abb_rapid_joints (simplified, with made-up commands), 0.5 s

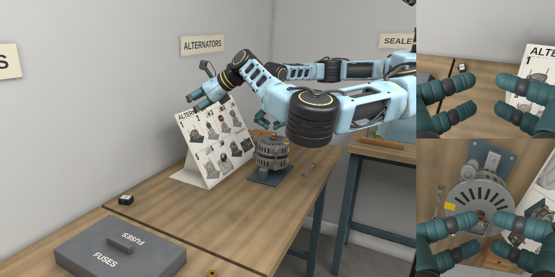R joints 83 11 -84 83 78 -101 51, 481 -13 196, 4 -14 -99, 94 33 -1, 13, tips 19 -14 109, 19 15 109, -19 14 108, -19 -14 109. L joints 76 62 -65 108 -134 70 -36, 628 299 331, 79 9 -61, 12 -99 0, 18, tips 19 17 109, 19 -17 109, -19 -18 109, -19 17 108. Torso joints 786. Base. Camera 83 1064 565, 50 -79 -34, -84 -54 0
T_ROB_R: MoveAbsJ [83.4,11.1,-83.5,82.6,77.7,-100.9,51.0], v10, fine, tool0;
T_ROB_R: g_MoveTo 12.7;
T_ROB_R: Set_thumb [18.6,-14.4,109.3];
T_ROB_R: Set_index [18.6,14.5,109.1];
T_ROB_R: Set_middle [-18.6,13.7,108.4];
T_ROB_R: Set_ring [-18.6,-13.8,108.7];
T_ROB_L: MoveAbsJ [75.6,61.8,-65.4,108.3,-134.1,70.1,-36.1], v10, fine, tool0;
T_ROB_L: g_MoveTo 18.4;
T_ROB_L: Set_thumb [18.6,17.2,108.7];
T_ROB_L: Set_index [18.6,-17.5,108.6];
T_ROB_L: Set_middle [-18.6,-17.6,108.7];
T_ROB_L: Set_ring [-18.6,17.5,108.5];
Set_torso [786.4];
Set_base [0.0,0.0,0.0];

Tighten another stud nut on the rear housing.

T_ROB_R: MoveAbsJ [83.6,13.7,-85.7,72.3,73.5,-89.2,-7.9], v200, fine, tool0;
T_ROB_R: g_MoveTo 12.9;
T_ROB_R: Set_thumb [18.6,-14.3,109.3];
T_ROB_R: Set_middle [-18.6,14.0,108.6];
T_ROB_R: Set_ring [-18.6,-14.1,108.9];
T_ROB_L: MoveAbsJ [75.6,61.9,-65.4,108.4,-134.1,70.1,-36.1], v10, fine, tool0;
T_ROB_L: g_MoveTo 18.0;
T_ROB_L: Set_thumb [18.6,17.2,108.6];
T_ROB_L: Set_index [18.6,-17.5,108.5];
T_ROB_L: Set_middle [-18.6,-17.5,108.8];
T_ROB_L: Set_ring [-18.6,17.4,108.6];
Set_base [-0.1,0.0,0.0];
